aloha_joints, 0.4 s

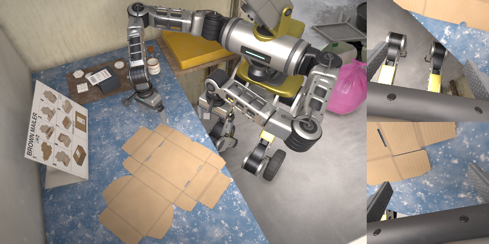R joints 108 64 -117 110 100 -73 44, 405 -270 80, -1 14 -99, -2 -99 -14, 110. L joints 89 13 -81 108 -88 99 -85, 341 -15 149, 0 0 -100, 0 -100 0, 110. Torso joints 256. Base. Camera 887 305 975, -46 -40 -79, -60 80 -5
[1.561, 0.225, -1.407, 1.876, -1.531, 1.728, -1.487, 1.00, 1.884, 1.114, -2.037, 1.927, 1.750, -1.267, 0.769, 1.00, 0.256, 0.000, 0.000, 0.000]

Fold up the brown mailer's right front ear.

[1.562, 0.226, -1.406, 1.876, -1.530, 1.729, -1.488, 1.00, 1.994, 1.067, -2.163, 1.922, 1.743, -1.258, 0.764, 1.00, 0.255, 0.000, 0.000, 0.000]
